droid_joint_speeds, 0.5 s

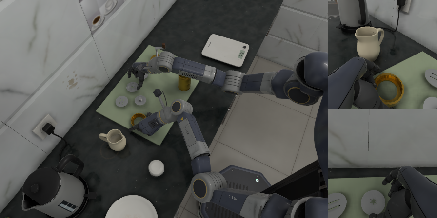R joints 26 51 -34 58 16 -56 54, 726 -286 954, 31 35 -89, 77 -64 2, 45, tips 15 6 124, 15 88 125, 6 43 75, -10 40 66, -21 39 60. L joints -23 53 -48 47 -14 -79 135, 637 -100 926, 54 -31 -78, -50 -86 0, 65, tips 15 8 124, 15 -102 125, 6 -43 74, -10 -40 66, -21 -39 59. Torso joints 636. Base. Camera 379 317 1881, 16 -46 -87, -96 -27 -3

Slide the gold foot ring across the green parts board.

[0.00, 0.00, 0.00, 0.00, 0.00, 0.00, 0.00, 0.53, 0.000, 0.000, 0.000, 0.000, 0.000, 0.000, 0.000, 0.000, 0.000, 0.000, 0.000, 0.000, 0.000, 0.000, 0.000, -0.03, 0.04, 0.01, -0.08, 0.01, 0.04, 0.01, 0.39, 0.000, -0.012, -0.001, 0.000, 0.014, -0.001, 0.000, 0.000, 0.000, 0.000, 0.000, 0.000, 0.000, 0.000, 0.000, 0.000, 0.000, 0.000, 0.000]
